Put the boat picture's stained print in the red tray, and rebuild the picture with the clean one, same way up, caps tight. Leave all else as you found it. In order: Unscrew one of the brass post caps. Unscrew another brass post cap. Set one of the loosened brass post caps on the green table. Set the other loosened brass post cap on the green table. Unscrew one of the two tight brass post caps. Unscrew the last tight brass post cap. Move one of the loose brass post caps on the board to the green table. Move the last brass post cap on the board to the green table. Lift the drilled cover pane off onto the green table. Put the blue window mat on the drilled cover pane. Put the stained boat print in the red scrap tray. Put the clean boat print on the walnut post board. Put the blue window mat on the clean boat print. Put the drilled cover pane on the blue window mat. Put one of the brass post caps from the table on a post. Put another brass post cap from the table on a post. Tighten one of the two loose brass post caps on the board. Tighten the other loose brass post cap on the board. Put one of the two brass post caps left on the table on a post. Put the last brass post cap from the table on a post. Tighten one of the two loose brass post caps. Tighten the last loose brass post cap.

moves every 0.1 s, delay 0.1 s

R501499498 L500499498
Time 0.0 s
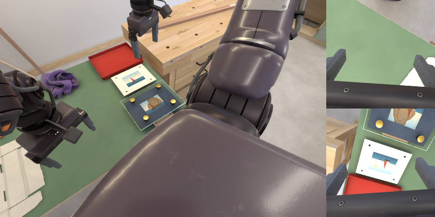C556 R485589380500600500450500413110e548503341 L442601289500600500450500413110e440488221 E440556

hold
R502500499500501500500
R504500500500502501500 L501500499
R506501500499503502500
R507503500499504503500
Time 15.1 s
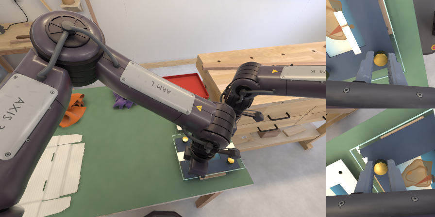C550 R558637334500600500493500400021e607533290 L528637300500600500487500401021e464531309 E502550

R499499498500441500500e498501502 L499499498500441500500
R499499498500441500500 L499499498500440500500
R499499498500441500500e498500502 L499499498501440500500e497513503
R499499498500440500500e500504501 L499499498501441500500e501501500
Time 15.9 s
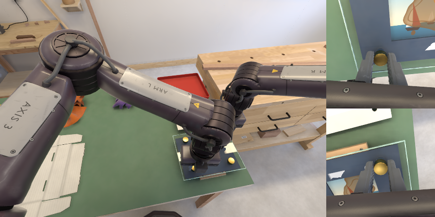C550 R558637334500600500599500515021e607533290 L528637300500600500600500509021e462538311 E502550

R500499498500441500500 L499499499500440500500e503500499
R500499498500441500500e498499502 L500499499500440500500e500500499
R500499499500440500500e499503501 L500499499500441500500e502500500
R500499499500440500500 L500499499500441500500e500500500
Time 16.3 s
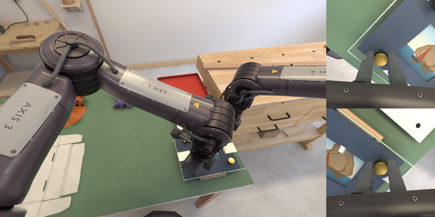C550 R558637333500600500550500586021e607532290 L529637300500600500555500584021e462539311 E502550

R500499499500441500500e499502502 L500499499500440500500e501501499
R500499499500441500500 L499499499500441500500e501503500
R500499499500445500510 L499499499500445500510e502498499
R500499499500465499500 L499499499500465500500
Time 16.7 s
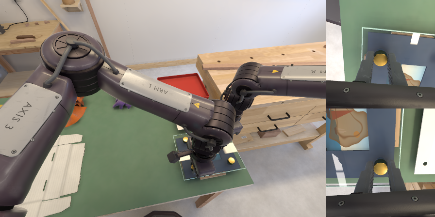C550 R558637333500600500465500593021e607533290 L529637300500600500470500595021e462539311 E502550

hold
R499499500500498500500 L499500500500498500500
R498499499500504500500 L499500499500504500500
R498499499500525500500 L498499499500525500500e504489497
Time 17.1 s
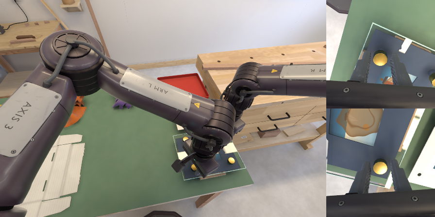C550 R558637334500600500447500585031e606531290 L529637300500600499451500587031e462539311 E502550

R499499499500547500500 L498499499500547500500
R500499499500557500500 L499499499500557500500
R500499499500559500500 L499500498500559500500e506482494
R499499499501559500500 L499499499500559499500
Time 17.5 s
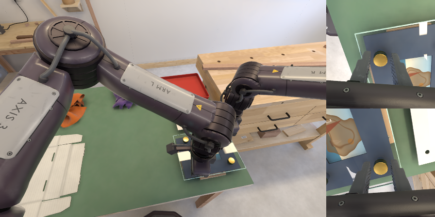C550 R558637334500600499513501599031e607534290 L529637300499600500518500598031e464533310 E502550

R498499499501559499500 L499499499500559500500e509480491
R499499499500560499500 L499499499500559500500
R499499499500560500500 L499499499500560500500
R499499499500559500500 L499500499500560500500e506489493
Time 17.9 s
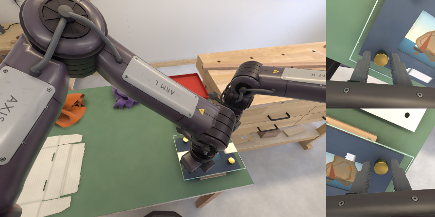C550 R558637334500600500586500551031e609539290 L528637300499600500588501547031e468524306 E502550

R499499499500559500500e501505500 L499500499500559500500
R499499499501559500500e499499501 L499499499500559500500e502497498
R499499499500559500500e498498502 L499498499500559499500e498502502
R498499499500559500500 L499499499499559500500e500502501
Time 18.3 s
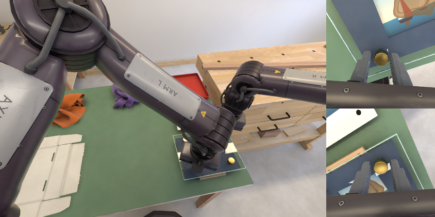C550 R558637334500600500589500455031e610541289 L528637300500600500587500450031e469520304 E502550

R499499499500560500500e498500502 L499500500500559500500e501501500
R500500499500559500500 L500500500500559500500e499504502
R499499499500559500500e499504502 L499499499500559500500e498504502
R499499499500559499500e498500502 L499499499500559500500e500500500
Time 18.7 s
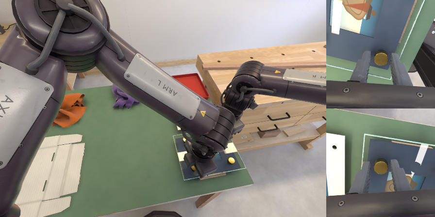C550 R558637334500600500532500405031e610541289 L528637300499600500527500404031e470521304 E502550

R499499499500559499500e497498502 L499499499500560500500e501499500
R499499499500560500500 L499500499499560500500e500501501
R499499499500560500500e499499501 L499500499499559500500e501501500
R500500499500559500500 L499499499500559500500e500501500
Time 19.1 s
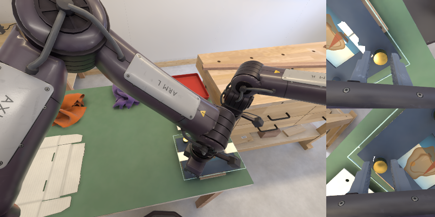C550 R558637334500600500445500416031e610542289 L528637300499600500441499419031e470521304 E502550

R499499499500559500500e500502501 L499499498500559500500e499502501
R499499498500559500500e497497502 L499499499500559500500
R499499499500555500468 L499499499500555500469
R499499499500534500500 L499499499500534500500
